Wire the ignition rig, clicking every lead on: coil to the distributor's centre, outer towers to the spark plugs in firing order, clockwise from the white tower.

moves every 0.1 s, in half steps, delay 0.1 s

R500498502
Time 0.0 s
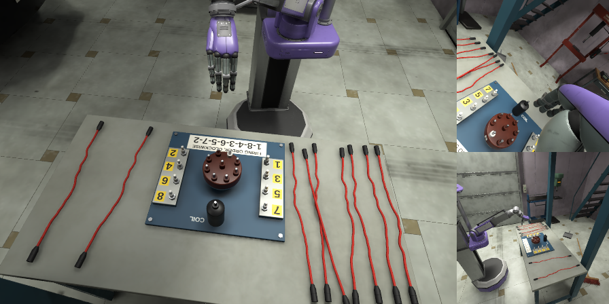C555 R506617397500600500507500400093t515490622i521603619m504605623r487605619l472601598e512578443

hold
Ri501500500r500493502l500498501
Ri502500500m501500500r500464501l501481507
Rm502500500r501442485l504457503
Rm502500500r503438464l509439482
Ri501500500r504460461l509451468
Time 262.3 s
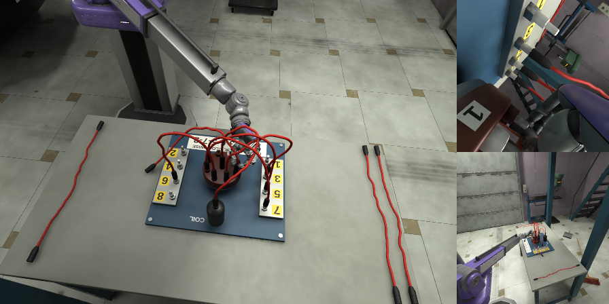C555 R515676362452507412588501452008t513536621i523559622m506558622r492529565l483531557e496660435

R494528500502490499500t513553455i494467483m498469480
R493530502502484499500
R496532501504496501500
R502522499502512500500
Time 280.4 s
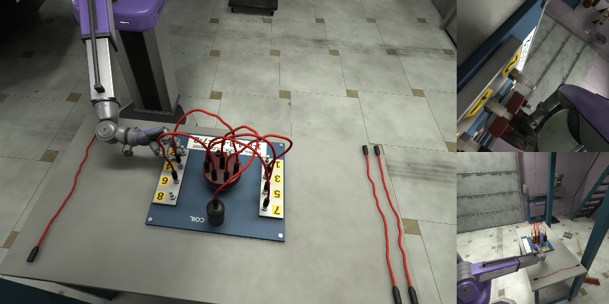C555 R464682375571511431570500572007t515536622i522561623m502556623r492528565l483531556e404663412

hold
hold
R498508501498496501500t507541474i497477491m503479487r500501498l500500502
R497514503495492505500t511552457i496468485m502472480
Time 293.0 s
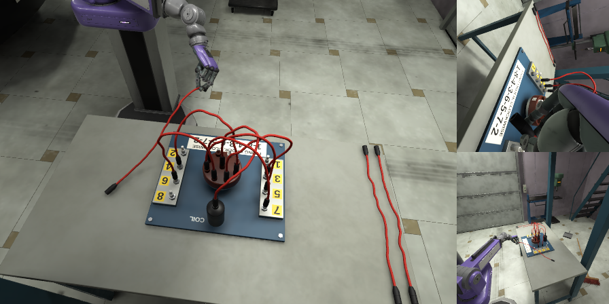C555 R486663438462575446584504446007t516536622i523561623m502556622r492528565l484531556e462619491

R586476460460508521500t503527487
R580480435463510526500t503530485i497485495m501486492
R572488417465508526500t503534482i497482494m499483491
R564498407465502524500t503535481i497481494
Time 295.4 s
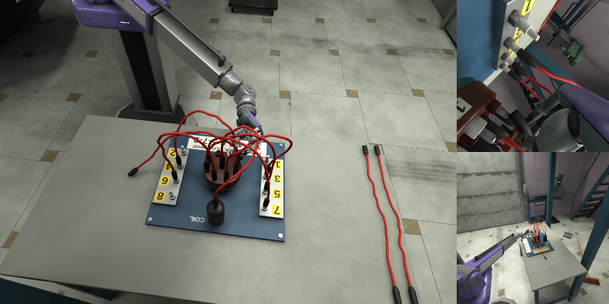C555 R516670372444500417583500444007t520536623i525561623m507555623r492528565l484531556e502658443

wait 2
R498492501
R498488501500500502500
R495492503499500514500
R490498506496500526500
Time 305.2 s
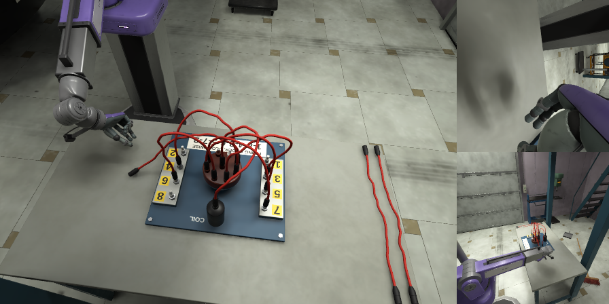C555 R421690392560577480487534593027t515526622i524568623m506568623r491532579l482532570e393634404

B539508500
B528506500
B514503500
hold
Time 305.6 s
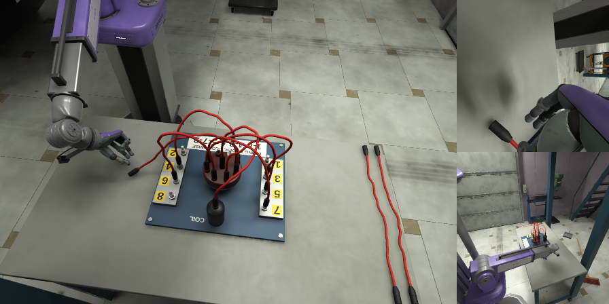C555 R422690376560577480487534593027t515526622i524568623m506568623r491532579l482532570e395634386

hold
hold
hold
hold
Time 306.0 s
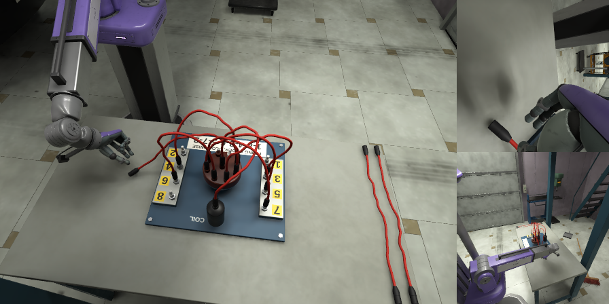C555 R422690376560577480487534593027t515526622i524568623m506568623r491532579l482532570e395634386

hold
R496508493512500493500
R496518483524498487500
R496526476529498484500
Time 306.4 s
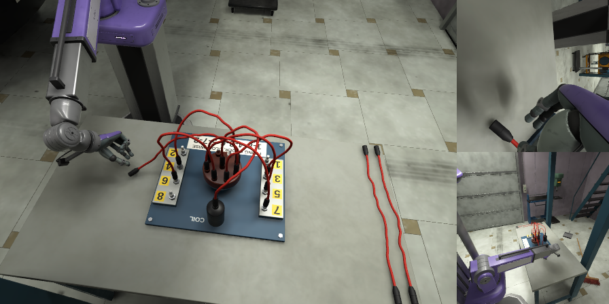C555 R422692375564576487488527596027t515526622i524568623m506568623r491532579l482532570e393639380

R497526481527498484500
R505530489517498490500
R514532495
R516526500
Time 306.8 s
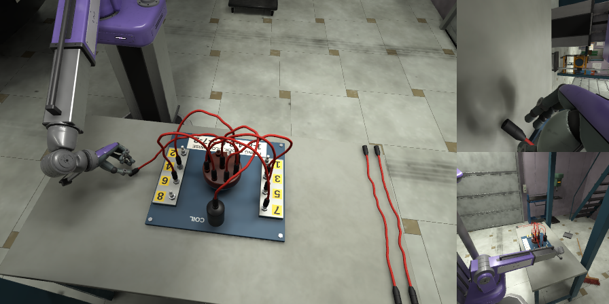C555 R423698372569572498488515598027t515526622i524568623m506568623r491532579l482532570e391647371

R514516501
R506506501
hold
hold
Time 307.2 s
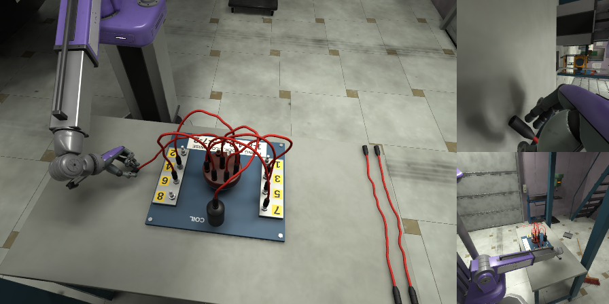C555 R425701372569572497488515598027t515526622i524568623m506568623r491532579l482532570e394651370

hold
Rt500504500i500497500m500497500
Rt500505500i500495500m500495500
Rt500505500i500495500
Rt500505500i500495500m500495500
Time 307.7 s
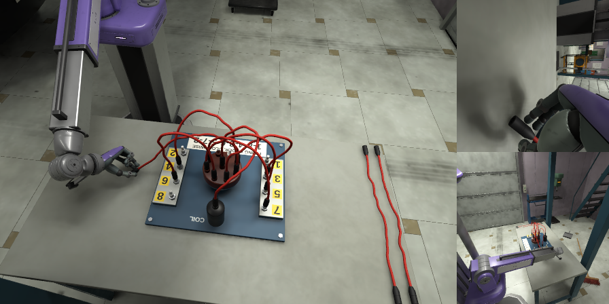C555 R425701372569572497488515598020t515530622i524565623m506565623r491532579l482532570e394651370

Rt500505500i500495499m500495500
Rt500505500i500495499m500495500
Rt500505500i500499500m500495500
Rt500499499i500502500m500495500
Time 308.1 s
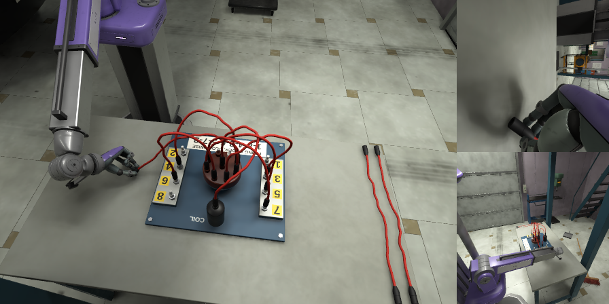C555 R425701372569572497488515598011t515534623i524561622m506559623r491532579l482532570e394651370

Rt501506498i499500500m500498499
Rt502518493i498494499m500493496r500499496l501500498
Rt503528488i498488497m499489494l501499496
Rt504527486i498487496m499486492r500499496
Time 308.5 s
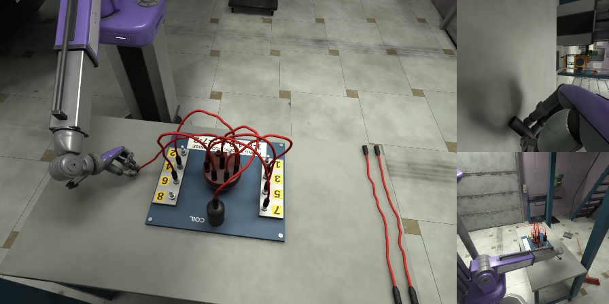C555 R425701372569572497488515598008t515537622i523560622m506559623r492531576l483532568e394651370

Rt504527487i498486496m499484493r500499496l501499496
Ri498487496m499489495r500499496l501499496
Rt502512494i499492497m499493497r500499496l501500496
Rt501508496i499495498m499496498r500499496l501500496
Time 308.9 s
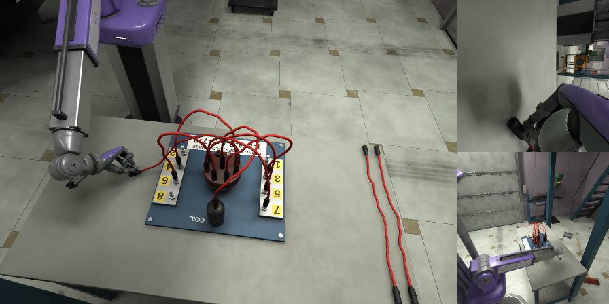C555 R425701372569572497488515598000t516549617i523555621m505551620r492530572l483531563e394651370

Rt499492505i501501500m501503503r500501506l499502508
Rt499495504m501501503
hold
Rt500503499i499495499m500499499r500501501l500501502
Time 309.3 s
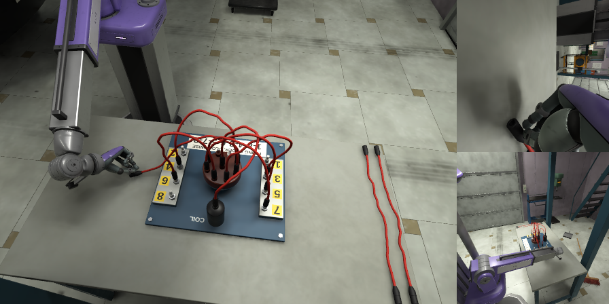C555 R425701372569572497488515598000t516544621i524556622m506552623r492531578l482532569e394651370

Rt501509496i498493498m500496497r500500498l500500499
Rt500502498i499498499m500501498l500500499
Rt499490501i500508502m500510501r500500499l500500501
Rt499482502i501514502m500516501r500500501
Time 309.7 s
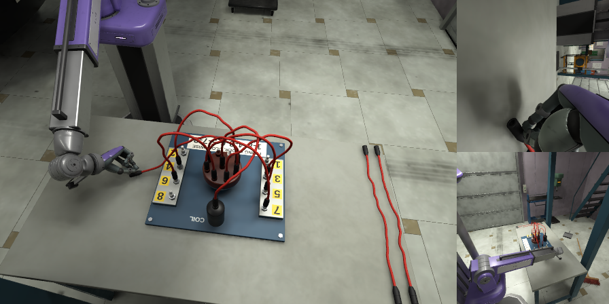C555 R425701372569572497488515598000t516545620i523555621m506553621r492531577l482532569e394651370

Rt499482502m500514501
Rt500487501i500508500
Rt500494500
Rt500499500i500501499
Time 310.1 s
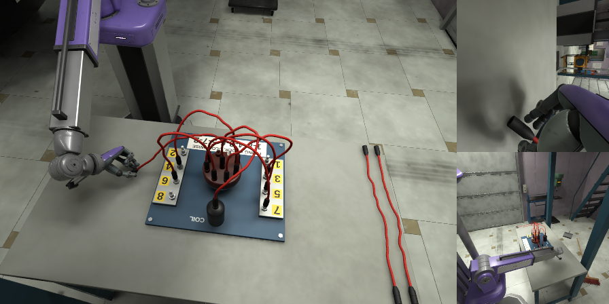C555 R425701372569572497488515598027t515526622i524568624m506568622r492531578l482532570e394651370

hold
hold
hold
hold
hold
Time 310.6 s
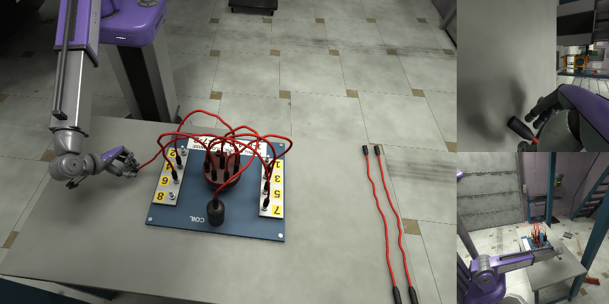C555 R425701372569572497488515598027t515526622i524568623m506568622r492531578l482532570e394651370

hold
R489488501
R481478501
R484470504
R492468506
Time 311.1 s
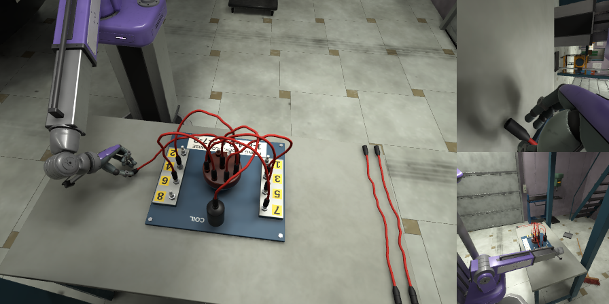C555 R423698372569572497488515598027t515526622i524568623m506568622r492531578l482532570e392649370

R496468507
R497468505
R497480503
hold
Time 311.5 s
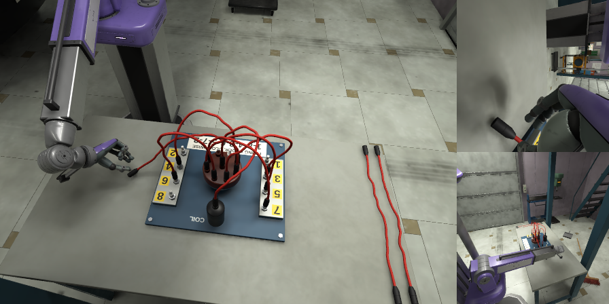C555 R423692372569572497488515598027t515526622i524568623m506568622r492531578l482532570e391643371

R498498501
hold
R500498502500500502500
R502504500497498512500
R504508501492498523500
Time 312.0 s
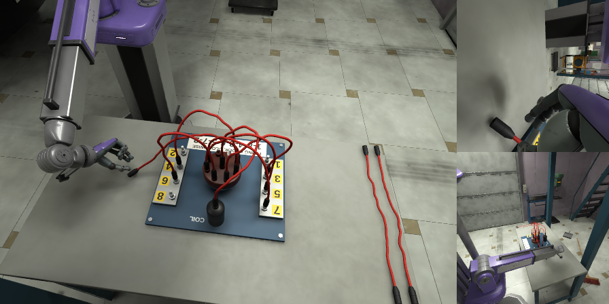C555 R423693372567574497487515598027t515526622i524568623m506568622r492531578l482532570e393642372

R504510499491496529500
R504512499491496529500
R509524498496498517500
R511534497
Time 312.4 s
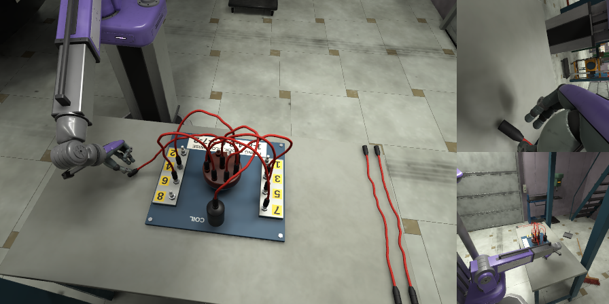C555 R423696372553585494482518597027t515526622i524568623m506568622r492531578l482532570e400640373

R511530497500500502500
R508518500
R504508501
hold
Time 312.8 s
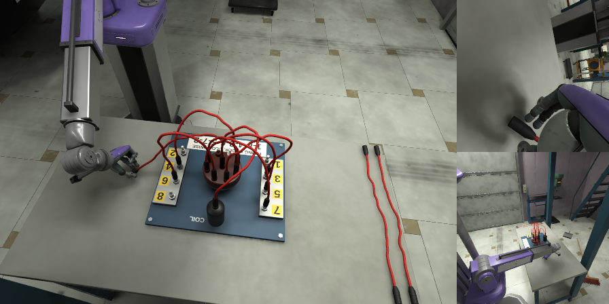C555 R426702371552585494482518597027t515526622i524568623m506568622r492531578l482532570e403645372

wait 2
Rt500504500i500499500m500497500
Rt500505500i500498500m500496500
Rt500505500
Rt500505500i500498500m500496500
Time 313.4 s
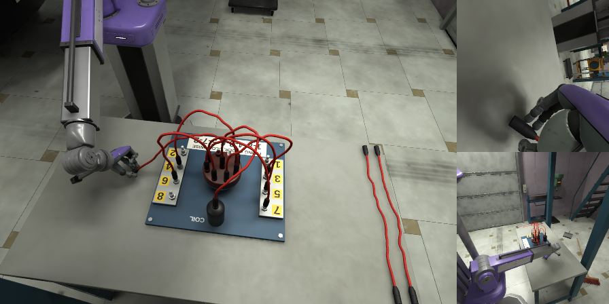C555 R426702371552585494482518597020t515531622i524567623m506565622r492531578l482532570e403645372

Rt500504500i500498500m500496500
Rt500504500i500498500m500496500
Rt500504500i500498500m500496500
Rt500499500i500498500m500501500
